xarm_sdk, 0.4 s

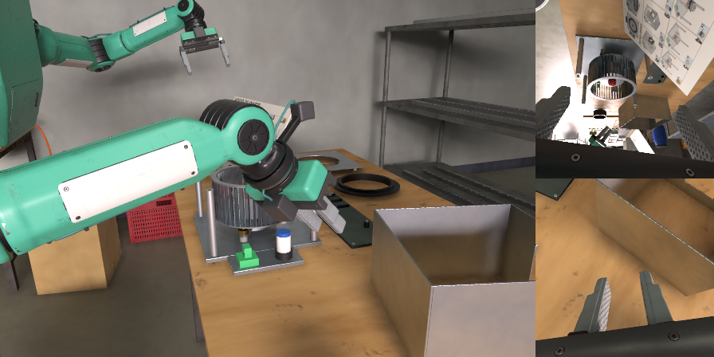R 614 -470 191, 65 20 -74, 51 -83 22, 32. L 575 335 384, 14 -59 -79, 99 1 16, 110. Base. Camera 385 -984 439, 26 92 -30, 96 -28 -3
right.set_servo_cartesian([613.5, -470.0, 191.0, 163.4, -39.8, 42.4])
right.set_gripper_position(246)
left.set_servo_cartesian([574.7, 335.4, 384.1, 168.3, 35.8, 83.8])
left.set_gripper_position(850)
base.move(0.0, 0.0, 0.0)

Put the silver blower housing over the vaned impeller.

right.set_servo_cartesian([646.8, -472.7, 188.8, 166.3, -27.1, 51.9])
left.set_servo_cartesian([574.7, 335.5, 384.1, 168.3, 35.8, 83.8])
base.move(0.0, -0.1, 0.0)
